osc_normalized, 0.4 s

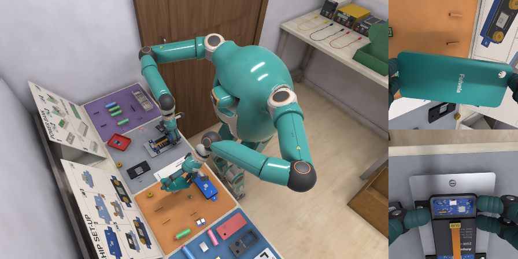R 396 -76 25, 1 1 -100, -5 100 1, 45, tips 0 -32 129, 12 30 130, -12 30 131. L 516 217 129, 61 -4 -79, 79 8 61, 120, tips 0 70 145, 12 -66 147, -12 -68 147. Base. Camera 691 628 1008, -33 -54 -78, -85 53 0

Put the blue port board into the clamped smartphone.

[0.000, -0.001, 0.018, 0.000, 0.000, 0.000, 0.29, 0.000, 0.000, 0.000, 0.000, 0.000, 0.000, 0.000, 0.000, 0.000, 0.000, 0.000, 0.000, 0.000, 0.000, 0.000, -0.66, 0.000, 0.000, 0.000, 0.000, 0.000, 0.000, 0.000, 0.000, 0.000, 0.000, 0.000, 0.000]
